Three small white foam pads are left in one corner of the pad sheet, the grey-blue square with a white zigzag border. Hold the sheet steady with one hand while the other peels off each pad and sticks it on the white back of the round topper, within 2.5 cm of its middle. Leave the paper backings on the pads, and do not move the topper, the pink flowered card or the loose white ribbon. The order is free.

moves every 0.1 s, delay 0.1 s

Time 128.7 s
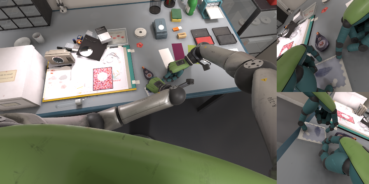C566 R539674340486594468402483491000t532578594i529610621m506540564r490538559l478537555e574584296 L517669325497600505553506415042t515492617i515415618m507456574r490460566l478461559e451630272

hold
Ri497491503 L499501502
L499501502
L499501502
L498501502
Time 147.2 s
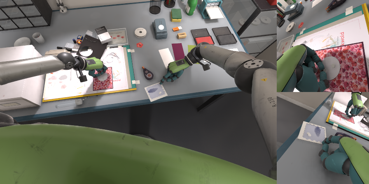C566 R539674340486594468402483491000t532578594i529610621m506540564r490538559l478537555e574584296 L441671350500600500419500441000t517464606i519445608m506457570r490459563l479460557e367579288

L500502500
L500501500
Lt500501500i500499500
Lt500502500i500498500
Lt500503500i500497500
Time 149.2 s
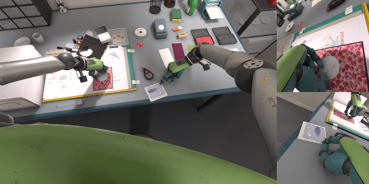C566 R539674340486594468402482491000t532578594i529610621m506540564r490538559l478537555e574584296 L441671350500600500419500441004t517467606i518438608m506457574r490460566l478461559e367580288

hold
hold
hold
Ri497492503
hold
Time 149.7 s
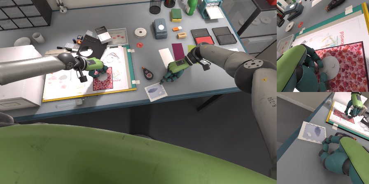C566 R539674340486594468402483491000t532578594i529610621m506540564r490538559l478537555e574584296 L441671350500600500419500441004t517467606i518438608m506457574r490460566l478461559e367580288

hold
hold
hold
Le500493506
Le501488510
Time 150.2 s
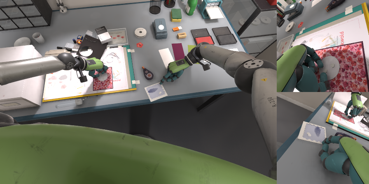C566 R539674340486594468402483491000t532578594i529610621m506540564r490538559l478537555e574584296 L441671350500600499419500441004t517467606i518438608m506457574r490460566l478461559e367580288

Le501487511
Le501488510
Le502489510
Le502489509
Ri497491503 Le502489509
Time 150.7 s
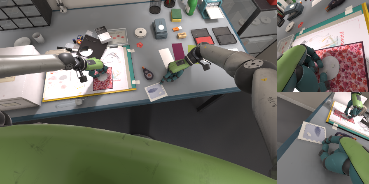C566 R539674340486594468402483491000t532578594i529610621m506540564r490538559l478537555e574584296 L441671350500600500419500441004t517467606i518439608m506457574r490460566l478461559e368573293

L500499500e502490509
L501495500e500491504
L502489499
L505482498500498500500
L510478497500495500500
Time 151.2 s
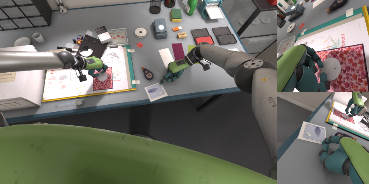C566 R539674340486594468402482491000t532578594i529610621m506540564r490538559l478537555e574584296 L442667349500600500419500441004t517467606i518439608m506457574r490460566l478461559e368568296

L512482496500490500500
L514487496500485500500
L520489494500482500500
L528489492501481500500
L529492491501481500500
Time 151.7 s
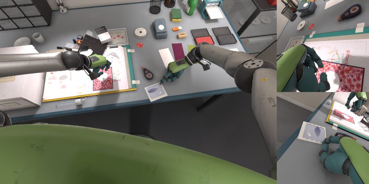C566 R539674340486594468402482491000t532578594i529610621m506540564r490538559l478537555e574584296 L450659346500600500436500423004t517467606i518439608m506457574r490460566l478461559e367571292

Ri498492503 L526495492501481500500
L521498494501481500500
L517500494500482499500
L521502492500482499500e520523509
L526503491500482500500
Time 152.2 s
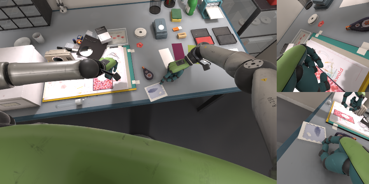C566 R539674340486594468402483491000t532578594i529610622m506540564r490538559l478537555e574584296 L463657342501600501468501405004t517467606i518439608m506457574r490460566l478461559e374583294

L528503491500482501500
L528502491500481501500
L528502490501481500500
L528503490501482500500
Ri497491502 L528503491500482501500e542526506
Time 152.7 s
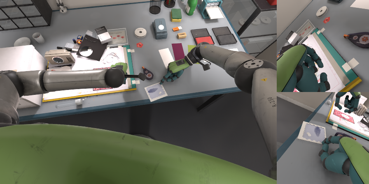C566 R539674340486594468402483491000t532578594i529610622m506540564r490538559l478537555e574584296 L478658337500600502502502400004t517467606i518439608m506457574r490460566l478461559e391600299

L529503491500482501500e544524505
L528502491500482500500e544523502
L528503490500482500500e545521498
Ri497491503 L528503490500482500500e546519497
L527502490500482501500e544515496
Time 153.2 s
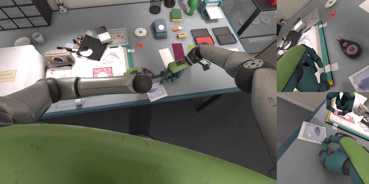C566 R539674340486594468402483491000t532578594i529609621m506540564r490538559l478537555e574584296 L493660331500600501537501407004t517467606i518438608m506457574r490460566l478461559e414613300

L523502492500485500500e538507501
L520502494500488500500e528489519
L518501495500489500500e527464545
L513501497500487500500e528455548
Ri497491504 L509501498500484500500e528463534
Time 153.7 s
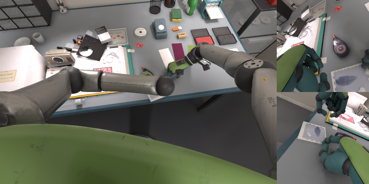C566 R539674340486594468402483491000t532578594i529610621m506540564r490538559l478537555e574584296 L505660327499600502560502420004t517467606i518438608m506457574r490460566l478461559e434610309

L518503494500483500500e537475519
L531506491499483500500e547486506
Ri497492503 L535508490499486500500e546495495
Ri497493502 L531509492499489500500e538502489
L522508494499492500500e527504489
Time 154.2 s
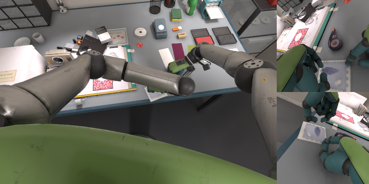C566 R539674340486594468402482491000t532578594i529610622m506540564r490538559l478537555e574584296 L518663323498600502581503441004t517467606i518438608m506457574r490460566l478461559e455598317

L514506497500495500500
Ri497492502 L507503499500497500500
hold
hold
Ri497492503
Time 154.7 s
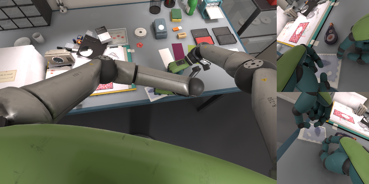C566 R539674340486594468402483491000t532578594i529610621m506540564r490538559l478537555e574584296 L524665322498600501585503447004t517467606i518438608m506457574r490460566l478461559e464600313

hold
hold
hold
hold
hold
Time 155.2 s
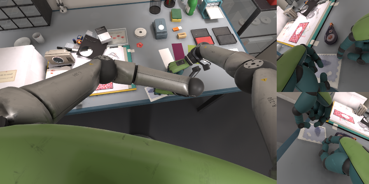C566 R539674340486594468402482491000t532578594i529610621m506540564r490538559l478537555e574584296 L524665322498600501585503447004t517467606i518438608m506457574r490460566l478461559e464600313

hold
hold
L500504501
L500508501
Ri497491503 L500512501
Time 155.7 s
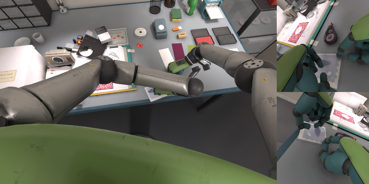C566 R539674340486594468402483491000t532578594i529610621m506540564r490538559l478537555e574584296 L523667322498600501585503447004t517467606i518438608m506457574r490460566l478461559e464600313

L499514501
L499513501
L500509501
L501505501e499507494
L501504500e498508493
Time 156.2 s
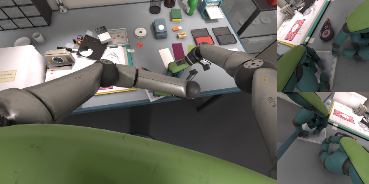C566 R539674340486594468402482491000t532578594i529610621m506540564r490538559l478537555e574584296 L523673323498600501585503447004t517467606i518438608m506457574r490460566l478461559e465602311

hold
hold
hold
hold
hold
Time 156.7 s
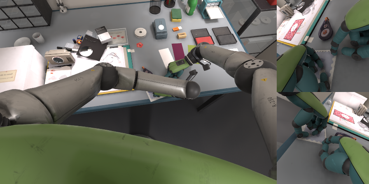C566 R539674340486594468402482491000t532578594i529610621m506540564r490538559l478537555e574584296 L523673322498600501585502447004t517467606i518438608m506457574r490460566l478461559e465604309

L500501500
hold
L500501500
hold
Ri497492502 L500501501
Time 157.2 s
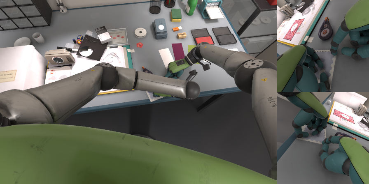C566 R539674340486594468402482491000t532578594i529610621m506540564r490538559l478537555e574584296 L523674322498600501585503447004t517467606i518439608m506457574r490460566l478461559e465604309

L500500500
L500500500t500500501
hold
Ri497491503
hold
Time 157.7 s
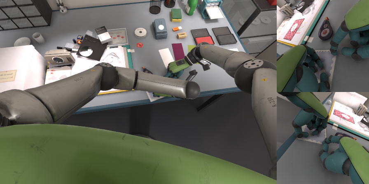C566 R539674340486594468402483491000t532578594i529610621m506540564r490538559l478537555e574584296 L523673322498600501585503447004t517467606i518439608m506457574r490460566l478461559e465604309

hold
hold
hold
L499500501t501500500
L498500501
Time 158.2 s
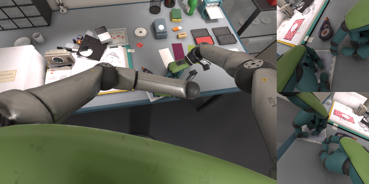C566 R539674340486594468402483491000t532578594i529610621m506540564r490538559l478537555e574584296 L523673322498600501585503447004t517467606i518439608m506457574r490460566l478461559e464604309

hold
Ri498491504
Lt500498500i501503500
Lt500496500i501505500
Ri497492503
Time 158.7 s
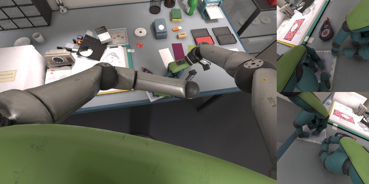C566 R539674340486594468402482491000t532578594i529610622m506540564r490538559l478537555e574584296 L523673323498600501585503447003t518466606i518440608m506457574r490460566l478461559e464604309

Lt499497500i500505500
Ri497493502 Li500505500
Li501505500
Lt500502499i500501499
Ri497492502 Lm500499499
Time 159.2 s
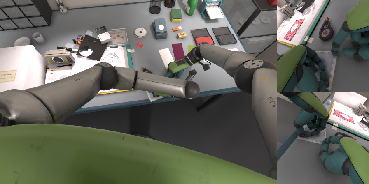C566 R539674340486594468402482491000t532578594i529610622m506540564r490538559l478537555e574584296 L523673323498600501585503447000t517463607i519447608m506457574r490460566l478461559e464604309

Lr500500499l501500499
hold
hold
Lm500500499
hold
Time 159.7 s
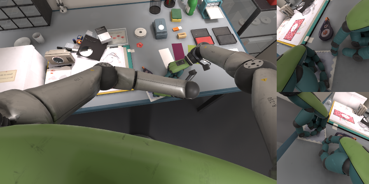C566 R539674340486594468402483491000t532578594i529610621m506540564r490538559l478537555e574584296 L523673323498600501585503447000t517465606i519446607m507456573r490460565l479461558e464604309

Ri497492503
L500499500
L500498500
L500498500
L500498500
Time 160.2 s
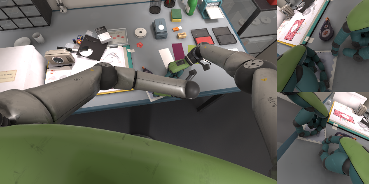C566 R539674340486594468402483491000t532578594i529610621m506540564r490538559l478537555e574584296 L523673323498600501585503447000t517465606i519446607m507456572r490460565l479461558e464604309

L500498501
hold
hold
L500500500
hold
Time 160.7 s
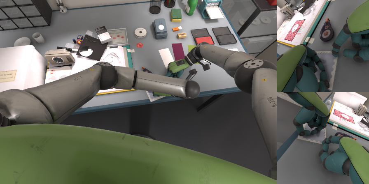C566 R539674340486594468402483491000t532578594i529610621m506540564r490538559l478537555e574584296 L523672323498600501585503447000t517465606i519446607m507456572r490460565l479461558e464604310

hold
hold
L500496500
L499491500
L493488502500501499500
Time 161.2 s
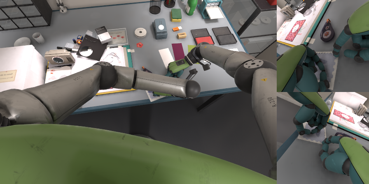C566 R539674340486594468402483491000t532578594i529610621m506540564r490538559l478537555e574584296 L523671322498600501585503447000t517465606i519446607m507456572r490460565l479461558e464604310

L487486505500503500500e484493512
L480487507500507500500e476490516
L474490508500510500500e468490516
L465491511500512500500e459489516
L460493512499513500500e453487515
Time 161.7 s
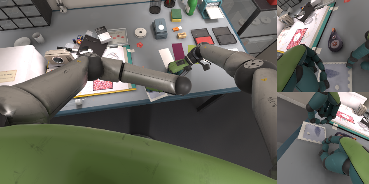C566 R539674340486594468402482491000t532578594i529610621m506540564r490538559l478537555e574584296 L512664326499600502578502437000t517465606i519446607m507456572r490460565l479461558e453600316

L464496511499515500500e456486512
L467499510500517500500e459484510
L465500511500517500500
L460500513499517500500
Ri497491503 L458500514499517500500e449477501
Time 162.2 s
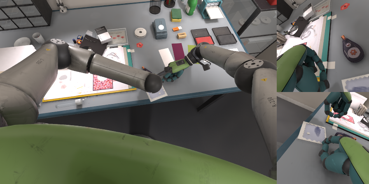C566 R539674340486594468402482491000t532578594i529610621m506540564r490538559l478537555e574584296 L492663332500600502555502417000t517465606i519446607m507456572r490460565l479461558e428592323

L457500514500517500500e449474498
L456500513500518500500e449474493
L457500513499517500500e449475488
L458500514499517500500e452475484
L460501513500517500500e456475482
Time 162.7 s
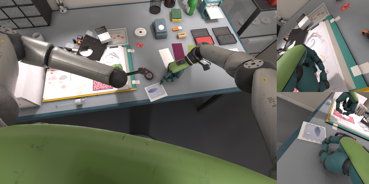C566 R539674340486594468402482491000t532578594i529610621m506540564r490538559l478537555e574584296 L469663340500600500525500403000t517465606i519446607m507456572r490460565l479461558e400578320

L464501510500515500500t500495501i500503501m500500502r500500501l500500501
L470502509500512500500
L471505510t501500500i500500499
L470507510500502499500t500499499i500502499
L474508508t500498499m500500499r500499499l500500499e486493489
